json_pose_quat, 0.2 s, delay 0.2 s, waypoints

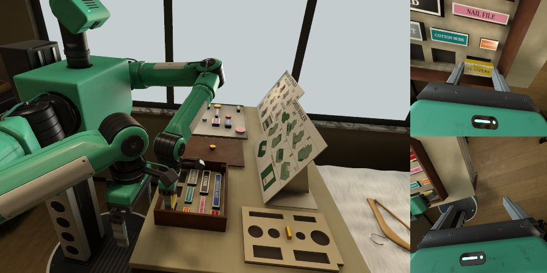R 404 -390 1034, 1 0 -100, 0 -100 0, 110. L 410 -164 877, 0 0 -100, 9 -100 0, 62. Base. Camera 608 -749 1469, -14 86 -49, 98 19 4
{"right": {"position": [0.404, -0.390, 1.034], "rotation": [0.002, -1.000, 0.000, -0.004], "gripper": 0.110}, "left": {"position": [0.410, -0.164, 0.877], "rotation": [0.001, 0.999, 0.044, 0.000], "gripper": 0.062}, "base": [0.000, 0.000, 0.000]}

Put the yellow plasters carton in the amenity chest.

{"right": {"rotation": [0.000, -1.000, 0.000, 0.001]}, "left": {"position": [0.410, -0.164, 0.851], "rotation": [0.001, 0.999, 0.044, 0.001], "gripper": 0.058}, "base": [0.001, -0.001, 0.001]}
